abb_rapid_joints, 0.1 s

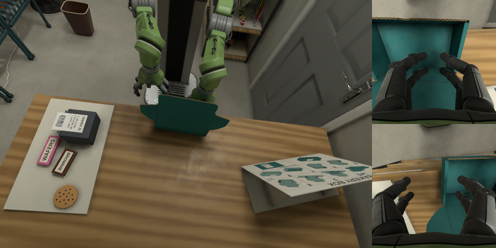R joints -13 2 72 35 55 -141 -18, 548 -88 947, 0 0 -100, 7 100 0, 94, tips 19 -54 147, 18 55 146, -18 55 147, -18 -55 147. L joints -9 17 48 45 53 -139 -32, 592 114 921, 1 0 -100, 8 100 0, 25, tips 18 19 147, 18 -21 147, -18 -19 146, -18 20 147. Torso joints 723. Base. Camera 1019 -14 1637, -44 10 -89, -5 99 13
T_ROB_R: MoveAbsJ [-13.2,2.4,71.8,35.5,54.8,-141.0,-17.8], vmax, fine, tool0;
T_ROB_R: g_MoveTo 93.8;
T_ROB_R: Set_thumb [18.6,-54.5,146.7];
T_ROB_R: Set_index [18.4,55.3,146.4];
T_ROB_R: Set_middle [-18.4,55.0,146.7];
T_ROB_R: Set_ring [-18.4,-54.7,146.9];
T_ROB_L: MoveAbsJ [-9.1,16.5,47.6,44.8,53.4,-139.0,-32.0], vmax, fine, tool0;
T_ROB_L: g_MoveTo 24.6;
T_ROB_L: Set_thumb [18.4,19.1,146.5];
T_ROB_L: Set_index [18.4,-21.4,146.8];
T_ROB_L: Set_middle [-18.4,-19.1,146.5];
T_ROB_L: Set_ring [-18.4,20.4,146.5];
Set_torso [723.2];
Set_base [0.0,0.0,0.0];

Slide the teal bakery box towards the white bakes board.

T_ROB_R: MoveAbsJ [-13.2,2.6,71.7,35.3,54.8,-141.0,-17.8], vmax, fine, tool0;
T_ROB_R: g_MoveTo 93.5;
T_ROB_R: Set_thumb [18.5,-54.0,146.6];
T_ROB_R: Set_index [18.4,54.7,146.6];
T_ROB_R: Set_middle [-18.4,54.8,146.9];
T_ROB_R: Set_ring [-18.4,-55.4,146.7];
T_ROB_L: MoveAbsJ [-4.6,13.7,50.7,45.7,55.6,-141.9,-34.3], vmax, fine, tool0;
T_ROB_L: g_MoveTo 9.5;
T_ROB_L: Set_thumb [18.4,18.1,146.5];
T_ROB_L: Set_index [18.4,-19.4,146.8];
T_ROB_L: Set_middle [-18.4,-19.1,147.5];
T_ROB_L: Set_ring [-18.4,19.4,146.5];
Set_base [0.3,0.0,0.0];
